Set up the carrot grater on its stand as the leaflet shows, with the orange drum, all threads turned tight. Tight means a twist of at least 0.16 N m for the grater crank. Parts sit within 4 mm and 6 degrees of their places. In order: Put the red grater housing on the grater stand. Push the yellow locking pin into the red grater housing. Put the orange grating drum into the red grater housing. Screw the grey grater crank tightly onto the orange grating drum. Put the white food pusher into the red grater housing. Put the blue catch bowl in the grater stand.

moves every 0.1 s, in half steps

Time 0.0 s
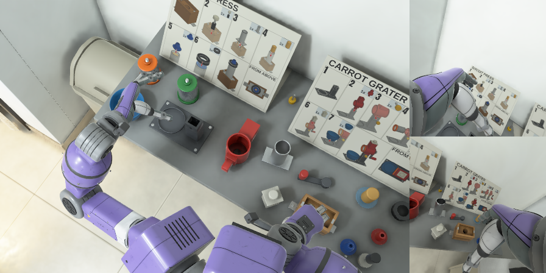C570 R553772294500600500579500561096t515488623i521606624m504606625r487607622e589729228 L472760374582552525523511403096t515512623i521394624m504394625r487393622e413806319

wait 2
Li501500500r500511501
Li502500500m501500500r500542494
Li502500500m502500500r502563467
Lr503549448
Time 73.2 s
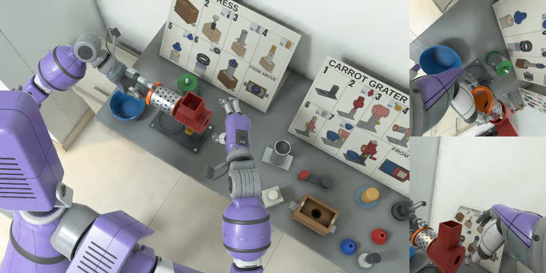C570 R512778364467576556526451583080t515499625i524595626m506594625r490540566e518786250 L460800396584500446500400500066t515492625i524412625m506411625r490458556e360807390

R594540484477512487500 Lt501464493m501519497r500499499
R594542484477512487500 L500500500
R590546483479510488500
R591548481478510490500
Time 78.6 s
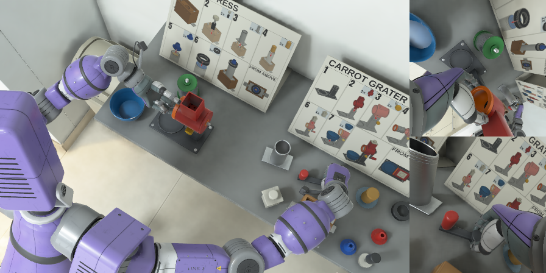C570 R592837336500600500545500589023t515527624i524565626m507566625r490540563e521789274 L479800385584499445499400500066t513492624i524412626m507411625r490457555e376809388

R497474501502500501500i499492497r500500497
R494452500505500504500
R484428498510500508500r500500497 Lt504464494m499520497
R470414501517502513500
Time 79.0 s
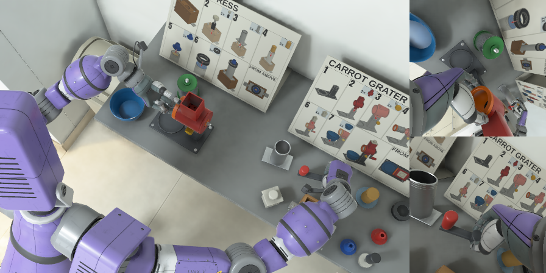C570 R589824336496600506546496589023t515527624i524564625m506566625r490540560e522787270 L479800385584499445499400500066t514492625i524412626m507411625r490457555e375808388

R456420503523502519500t502518495i498491498m500491497r500501497e501482453
R449432504525500524500t502521494i498490497m500490496
R446442507525500529500t502523493i498489497m500489496r500501498
R444456513525498531500r500501498
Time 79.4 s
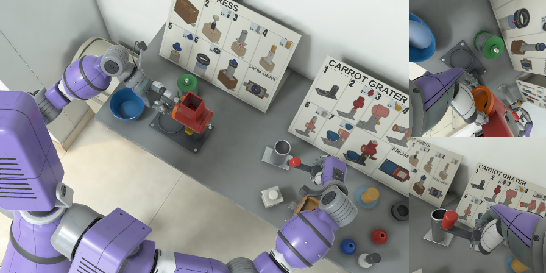C570 R579811338481596521547490588023t515527624i524564625m506565625r490541557e522784261 L479800384583499445499400500066t515492625i524412626m506411625r490457555e376809388

R442464517524498533500
R442472517521498534500r500501499
R442480518519498533500
R441484520519498535500
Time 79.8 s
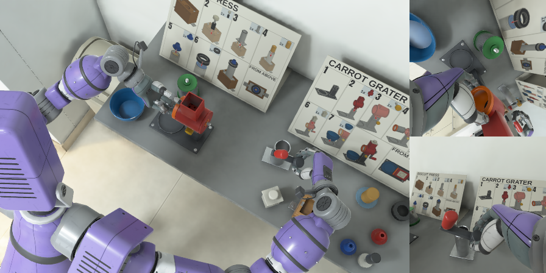C570 R563804343457582537549487586022t515527624i524564625m506565625r490543556e520786257 L479800384584499445499400500066t515492625i524412626m506411625r490457555e376809388

R438488521518496537500
R436492521517496534500
R436496521517498534500e486524486
R433498524516498536500
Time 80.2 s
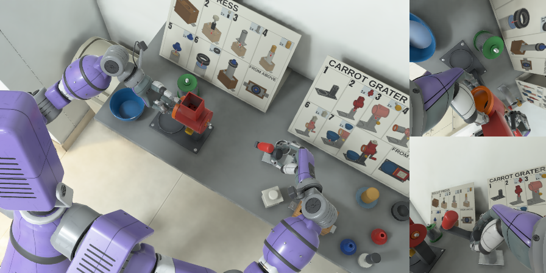C570 R548801348436562546551489585022t515527624i524564625m506565625r490543556e517792254 L479800385584499445499400500066t515492625i524412626m506411625r490457555e376808388

R433500524516498536500
R433502524514498535500
R433502524514498535500
R434502526514498535500
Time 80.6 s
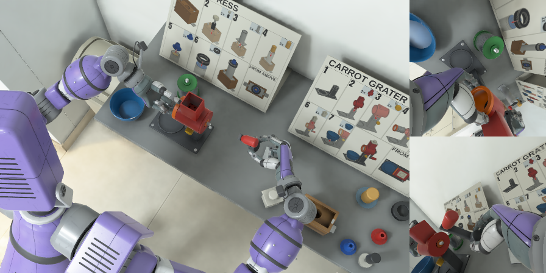C570 R533801354422537551552493585022t515527624i524564625m506565625r490543556e512800253 L479800384584499445499400500066t515492625i524412626m506411625r490457555e375808388

R432504528514500535500 Lt504464493i498519499
R431506529514500535500
R433506530514500535500e469546503
R437504532512500530500
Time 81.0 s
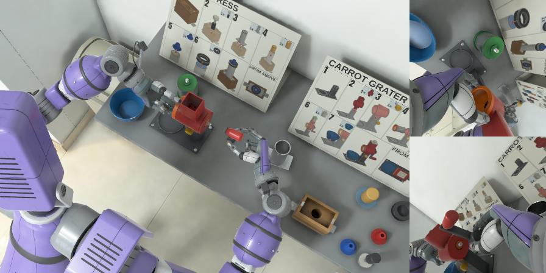C570 R518800361416510553553498585022t515527624i524564625m506566625r490543556e505810253 L479800384584499445499400500066t516493625i524412626m506411625r490457555e376808388

R439502532508500524500
R449500528505500515500
R465502519
R481502510501500503500
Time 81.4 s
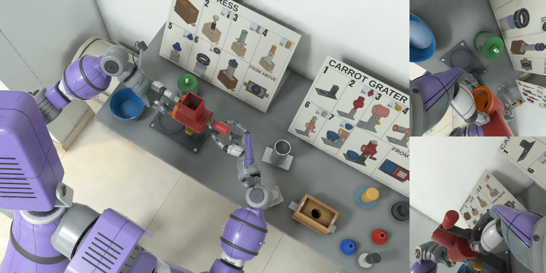C570 R508800366415501553553500585022t515527624i524564625m506566625r490543556e501816255 L479800385584499445499400500066t516492625i524412626m506411625r490457555e376809388

R494500504
hold
hold
Lt501464493
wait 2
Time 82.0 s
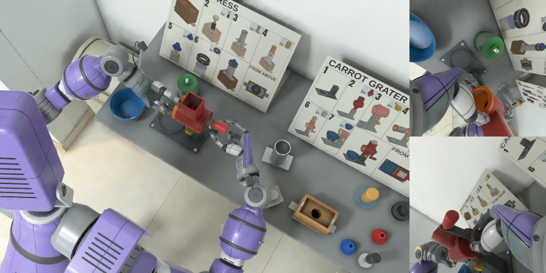C570 R508800366415500553553500585022t515527624i524564625m506566625r490543556e501816255 L479800384584499445499400500066t516492625i524412626m506411625r490457555e376809388

R497500501500502500500
R494500504
R491500507500502500500
R488500508
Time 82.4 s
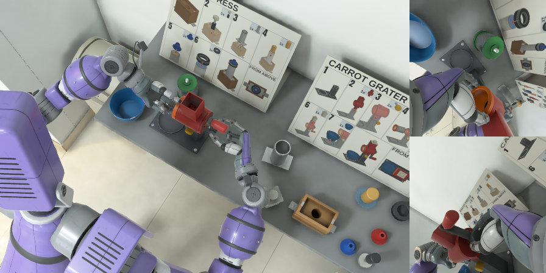C570 R507800367416500554554500584022t515527624i524564625m506566625r490543556e501817255 L479800384584499445499400500066t516492625i524412626m506411625r490457555e376809388

R489500506
R494500504
hold
hold
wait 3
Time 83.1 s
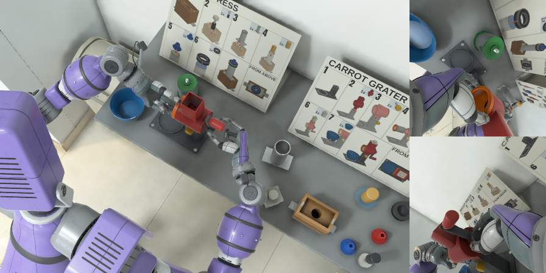C570 R505800368416500555555500584022t515528624i524564625m506566625r490543556e501817256 L479800385584499445499400500066t515492625i524412626m506411625r490457555e375809388

R497500501479500511500 L501500498514498490500t500468494i498517499m500518497
R497500501456498526500 L501500498531498482500t500470495i498516499m500516497
R496500500436498540500 L501500498547500473500t500472496i499515500m501515498
R496500500421498549500 L501500498557500464500t501473497i499514500m501514498
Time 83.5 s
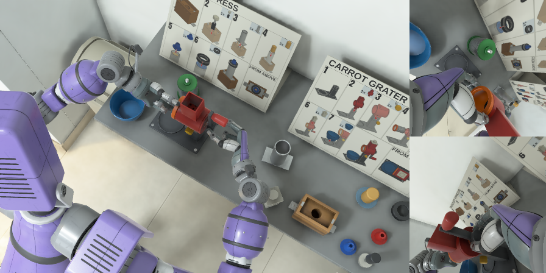C570 R505800368416501554551533579022t514528624i524564625m506566625r490543556e510804252 L479800385584500446487403480066t515493624i523412625m506411625r490457555e372811387

R497500501411498554500 L501500496562498460500t501474497i499513500
R498502499413500555500 L501502496562498461500m500513498
R498500499411500554500 L501502496562498460500i499512500m500513499
R497500501410498556500 L501504498564498460500t501475498m500512499
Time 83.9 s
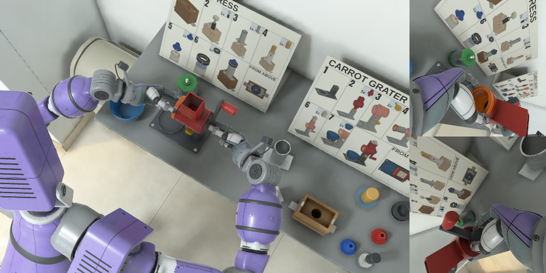C570 R505801368415500553524590537022t515527624i524564625m506566625r490543556e520789260 L479800384584500446462430440067t515493624i524412626m507412625r490457555e363818381

R497498501410498556500 L501504498564498460500
R497498501412498556500 L500504500562498460500i498511500
R497498503413498555500 L500504500562500461500
R495498502414498553500 L500504500561500463500
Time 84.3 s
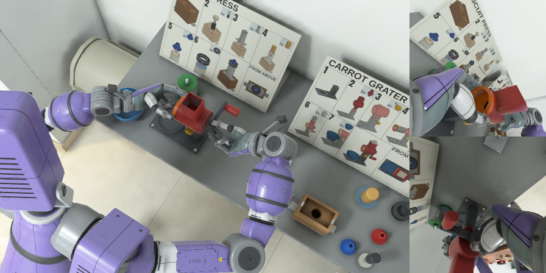C570 R505801368415500553483595473022t515527624i524564625m506566625r490543556e521788281 L479800384585500447448478418067t515494624i523412626m507412625r490457555e357823375

R495498502425498546500 L500504500555498468500
R497498503441498537500e491486563 L500504500545498472500
R497498501465498523500 L502502501525500484500
hold
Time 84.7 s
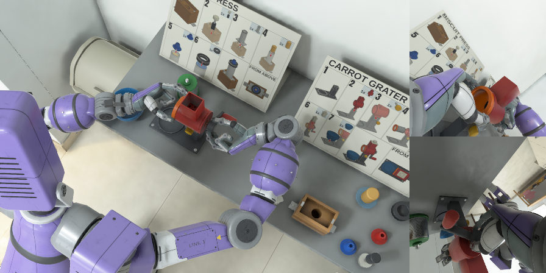C570 R505801368415501553461566436022t515527624i524564625m506565625r490543556e520786294 L479800384585500447447515416067t515494624i523412626m506412625r490457555e354820378

hold
L500502500500498500500
R497498501
hold
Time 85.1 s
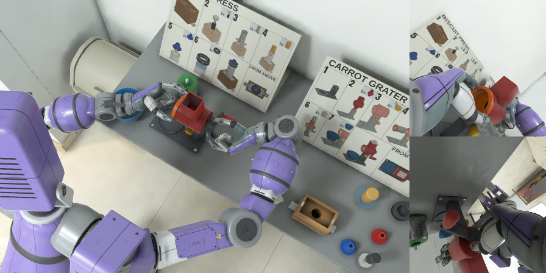C570 R505801368415500552460566436022t515527624i524564625m506565625r490543556e520786294 L479801384585500447448516416067t515494624i523412626m507412625r490457555e354820378

Lt499482499i499509500m500509499
R497500501503500499500 Lt500494500i500503500m500503500
L503502499497500503500t500501500i500499500m500499500
R497500501505500498500 L503502499494500504500t500501500i500498500
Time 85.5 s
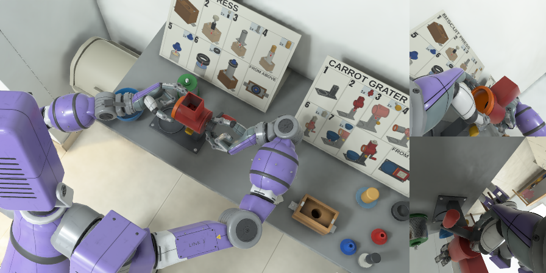C570 R505801368415500552461567436022t516527624i524564625m506565625r490543556e520786294 L479801384585500447447514416070t516496624i524410626m507410625r490457555e354820378

R499498502511500494500 L502500501490498505500t500501500i499498500m500498500
R500498500525502486500t500522492m500489495 L500500500475498514500t500502500i500498500m500498500e506512485
R501500498538502478500 L500500500460500526500t500506500i500495500m500494500r500501502
R501500498555500468500 L501498498442500536500i500495500m500496500r500501505
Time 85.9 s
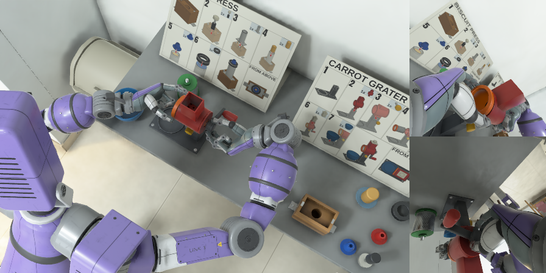C570 R504801368415500553471584454022t516528624i524564625m506565625r490543556e521786289 L479801384585500447447486416079t515500624i524406626m507406625r490457557e355822375

R502500501570500458500 L500500500425500546500r500501505
R501498498575500454500 L500500500421500549500i500500499r500501505
R501498498575500454500 L500500500421500549500i500501500r500501505e541468539
R500500500578500453500 L500500500418500552500r500501504
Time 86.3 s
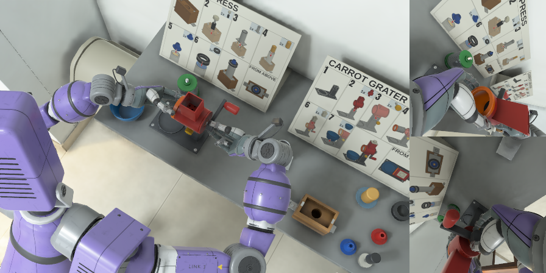C570 R504801368415500552505600508022t516528624i524564625m506565625r490543556e522788272 L479801384585499448465425445082t515502624i523405625m507405625r490459564e364820379

R500500500578500453500e491498417 L500500500418502552500t500499500r500501503
R501500498577502455500 L500500500421502551500
R501500498577502455500 L500500500421500551500
R500500500575500454500 L498502499421500551500
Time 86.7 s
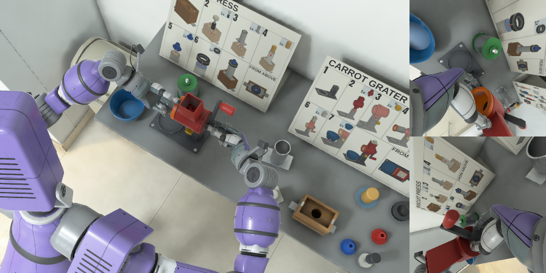C570 R504800368415500553537572559022t515527624i524564625m506565625r490543556e519788256 L479801384585500448500400501081t515501624i523405626m507405625r490460566e375811386

R502500501577500455500 L500500500419500550500
R500500500578500453500 L500500500417500550500
R500500500575500454500 L500500500421500549500
R501502498566500461500 L500498500432502543500e535474509
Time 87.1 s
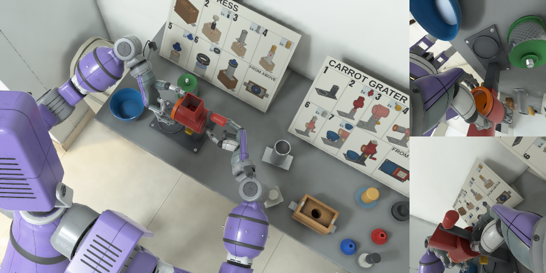C570 R505800368415500553552513584022t515528624i524564625m506566625r490543556e509805252 L479801384585500447535425557081t515501624i523405626m507405625r490460566e386806388

R501504498553500469500 L500500500445502532500e518470515
R498502499531500482500 L500500500469500520500
R497500501
hold
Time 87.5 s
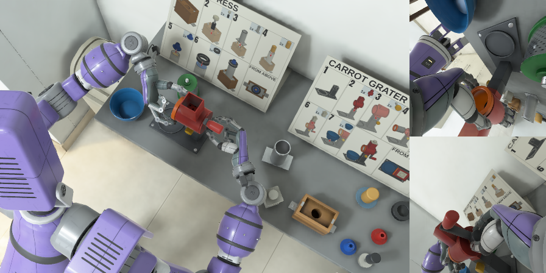C570 R505800368415500553553491584022t515528624i524564625m506566625r490543556e500817256 L479801384585501447544443569081t515501624i523405626m507405625r490460566e389802390

hold
L499502502501500498500t500497500i500501500m500503500
R500500500497500501500 Lt500495500i500503500m500505500
L500500500503500497500t499495500i500504500m500505500
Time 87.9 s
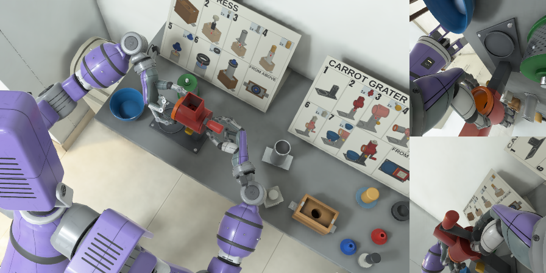C570 R505800368415500553553493584022t515528624i524564625m506566625r490543556e500817256 L479801384585500447543442569075t516498624i523407626m507409625r490460566e389802389

R498500499495500502500 L501498498505500498500t499495500m500505500
R498500499494500504500 L500500500506500496500t500495500i500504500m499500500
R498500499492498505500 L500500500511500494500t500495500m500499500
R497500501478498513500 L500500500525500486500t500501500i500499500
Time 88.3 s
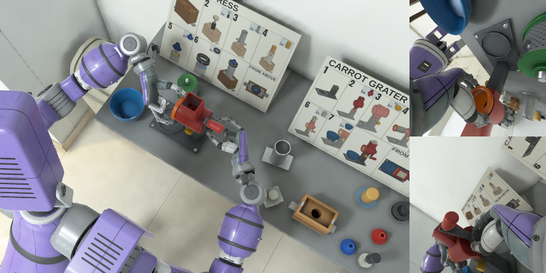C570 R504800368415500553553500585022t514528624i524564625m506566625r490543556e502815255 L479801384585500447540435564070t515494624i523410626m506409625r490460566e388802390

R497500501461500524500 L500500500539500476500t500492500i500502500m500505500r500500499
R497500501444498534500 L500500500558500464500t500483499i500507500m500510499r500500497
R498500499430498542500t503521494i498488496 L498500499573500455500t500475498i500511500m500513499
R500500500425500544500 L498500499579500451500r500500497
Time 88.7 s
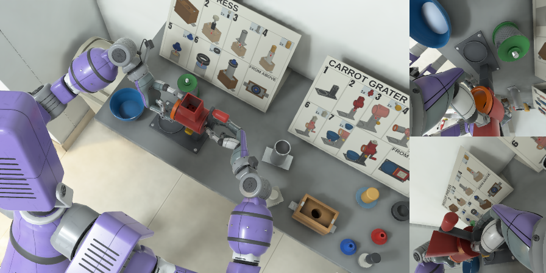C570 R504800368415500552545550574022t514527624i524564625m506566625r490543556e514797252 L479801384585500447516405525067t516494624i524412626m506411625r490460563e380804390

R501500498425500546500 L500502500581500451500t499474497i499511500m500513498r500500497
R503500499422500547500 L500502500581500450500
R502500501423500545500 L500504500579500451500r500500497e443530482
R500500500423500545500 L499504502581500450500i499509500
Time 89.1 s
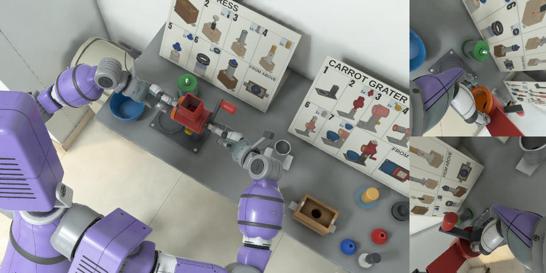C570 R504801368415500553518594529023t514527624i524563625m506565625r490543556e520787261 L480800384585500447478409465067t517494624i524413626m506412625r490460559e369810388

R500500500425500546500t503523493i498490497 L497504501581500450500t498474497m501511499r500499497
R499500502425500546500 L497504501579498451500
R500500500424500548500 L499506502581498451500e456536464
R500498500425498546500 L499506502581500450500t497474497i499510500r500499499
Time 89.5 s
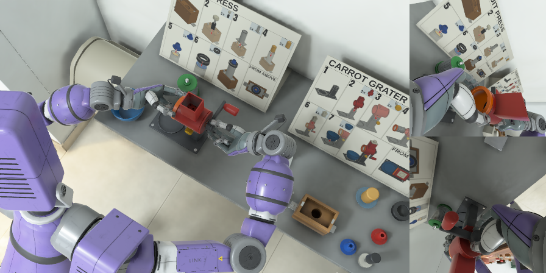C570 R504801368415500553483595473023t515527624i523564625m506565625r490543556e522787278 L479800384585500447451460423067t517494624i524412626m507411625r490459557e359818380

R498498499427498545500 L499506502578500453500
R498498499436500540500 L499506504568498457500
R500500500449500532500 L499506504554498465500
R500500500472500517500 L499506504531498480500
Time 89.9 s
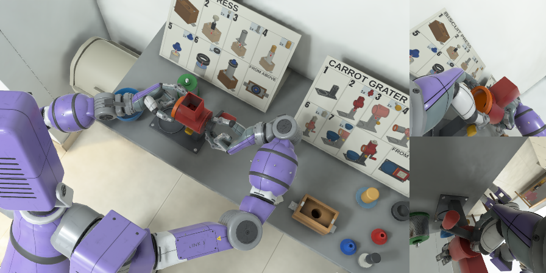C570 R504801369415500553461567437022t515527624i523564625m506565625r490543556e520786293 L479800384585500447448514416067t516493624i524412626m507410626r490458556e354820378

R500500500492500505500
hold
L500506504499500502500
hold
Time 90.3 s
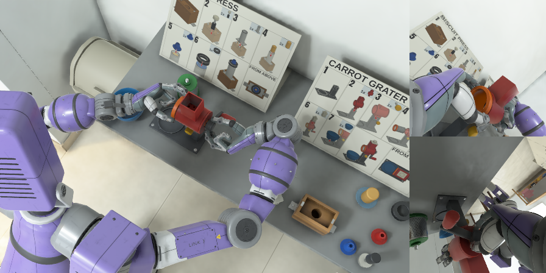C570 R504800368415501553461566436022t515527624i523564625m506565625r490543556e520786294 L479800384585500447448517416067t516493624i524412626m507410626r490458556e354820378

Lt498475497m500514498r500499499
Lt498481499i499508500m500510499
R502500501502500501500 L500506504497500503500t499494500i500503500m500504500r500500501
R502500501504500500500 L500506504494500504500t500501500i500499500m500499500r500501501
R500500500505500498500 L500506504492500503500t500501500i500499500m500499500
R501500498508500495500 L501504503489498506500t500502500i500498500m500498500
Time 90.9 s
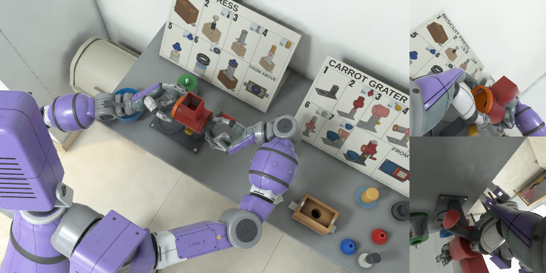C570 R504801369415500553461568437022t516527624i523564625m506565625r490543556e520786294 L479800384585500447447514416071t516495624i524410626m507409626r490458557e354820378

R500500500523500485500 L501502503475498516500i500498500m500498500
R500500500539500476500e510496457 L502500501458500525500t499506500i499495500m500495500r500500501e508502497
R501500498556500466500 L502500501439500537500t499506500i499495500r500501505
R501500498570500458500 L501500503425500546500i500498500m499499500r500502506
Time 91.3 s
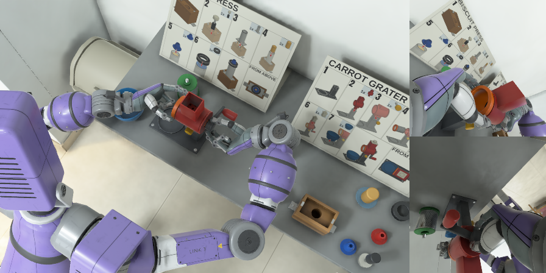C570 R504801369415500553475588459022t516527624i523564625m506565625r490543556e522786285 L479801384585499447448478417081t515501624i524405626m507404626r490458558e356821377

R501500498575500454500 L500500500419500550500r500501506e533476532
R500498500578500453500 L500500500419500550500r500501504
R500500500577500455500 L500500500421500551500r500500503
R500500500575500454500 L500500500421502551500
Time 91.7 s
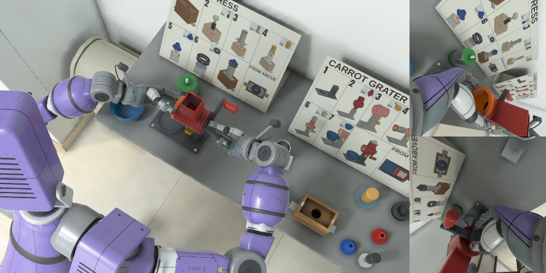C570 R504801369415500552509598515022t516527624i523564625m506565625r490543556e521787267 L479801384585499448469419451082t515502624i524405626m506405626r490460565e364815384

R501500498578500453500 L500500500419502550500
R501500498578500453500e485504432 L500500500418500552500
R500500500577502456500 L500500500421500551500e550464521
R500500500577500456500 L500500500421500549500
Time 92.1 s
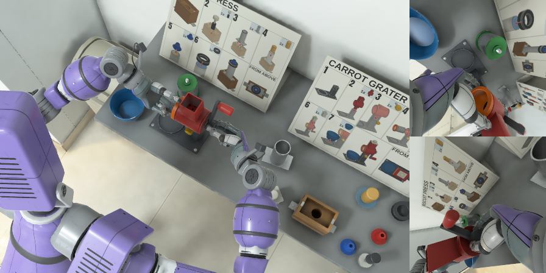C570 R504800369415500552540565565022t516527624i523564625m506565625r490543556e518789254 L479801384585500448506401510082t515502624i524405626m506405626r490460566e376807389

R500500500577500455500 L500500500419500550500
R500502500575502454500 L500502500421502549500
R503502499567502459500 L500500500430502542500
R501502498553500469500 L500500500444500534500e528486500
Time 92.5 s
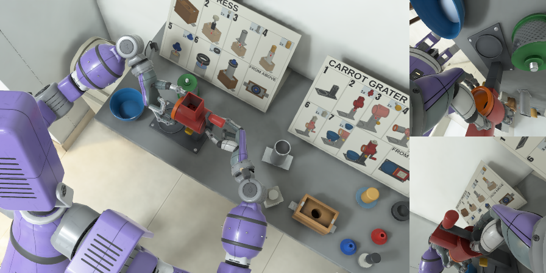C570 R504800368415500553553506585022t516527624i523564625m506565625r490543556e506810253 L479801384585500447538430561082t515502624i524405626m506405626r490460566e387803390

R498502499528500483500 L500500500469498518500
R497502501511500494500t500522493m500490497
L500500500500500500500
hold
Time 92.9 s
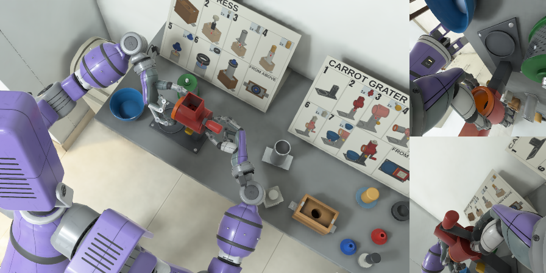C570 R504800368415500553553491584022t515527624i523564625m507566625r490543556e501817256 L479801384585500447543443570082t515502624i524405626m506405626r490460566e388802390

hold
R500500500497500501500 L500500500503500499500t500496500i500503500m500503500
Lt500495500i500504500m500504500
R498500499495498502500 L500500500503500497500t500495500i500504500m500504500
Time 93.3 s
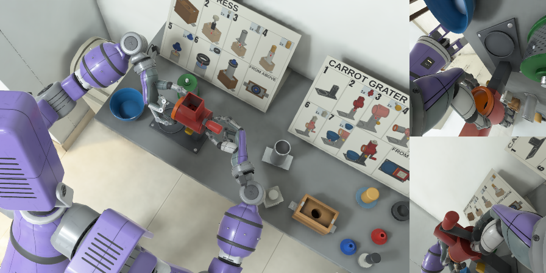C570 R504800368415500553553492584022t514527624i523564625m507566625r490543556e501816256 L479801384585500447543442569076t515499624i524408626m506407626r490460566e388801390

R498500499495498502500 L500500500503500497500t500495500i500504500m500505500
R497500501495500502500 L500500500506500496500t500495500i500504500m500505500
R499500502492500505500 L500500500511500494500i500504500m500501500
R500500500477500515500t503522493i499489496m499488495 L500500500523500485500i499501500m500502499
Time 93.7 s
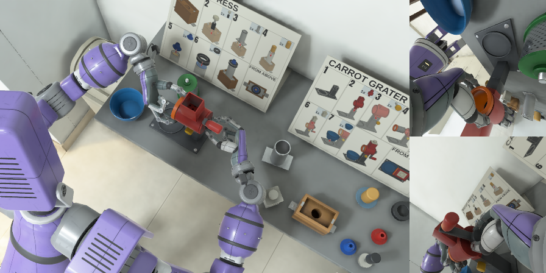C570 R504800369415500553553498585022t513527624i523564625m507566625r490543556e503814255 L479801384585500447541437566070t516496624i524411626m506410626r490460566e387802390

R498500499463500524500 L500500500539500476500t500487500i499505500m500506499r500500498
R497500501447498533500 L500500500558500464500t500478499i499510500m500511499r500500497
R497500501430498542500 L500500500575500456500t500476498i499511500m500512499r500500497
R498500499425500546500 L500502500581500451500t500475498i500512500m500513499r500500497
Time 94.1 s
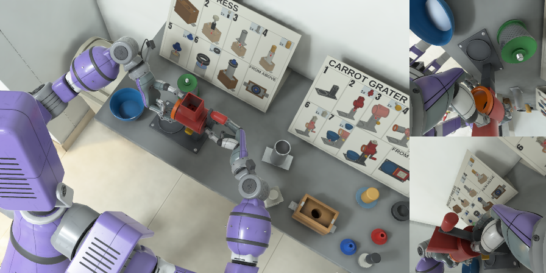C570 R504800369415500552547543577022t514527624i524563625m506565625r490543556e515796252 L479801384585500447520408532067t516494624i523412625m506412625r490460563e380804391

R501500498423500545500 L501502498581500451500r500500497
R503500499422500547500 L501502498581500450500r500500497
R500500500424500548500 L500502500581500451500r500499497e443528482
R499500502422500547500 L499502502581500450500
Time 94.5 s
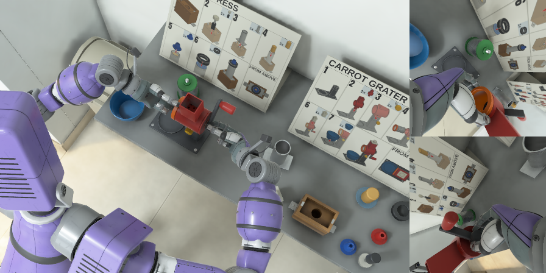C570 R504801369415499553523590537022t515527624i524563625m506565625r490543556e521786260 L479800384585500447482406472067t516495625i524413626m506412625r490459559e368810388

R499500502423500545500 L499504502581500450500t499474497r500499498
R499500502422500547500t503523493m500489496 L499504502581498450500
R498498499424498548500 L498504499581498451500r500499498
R498498499424498548500 L500504500581500450500e463526469
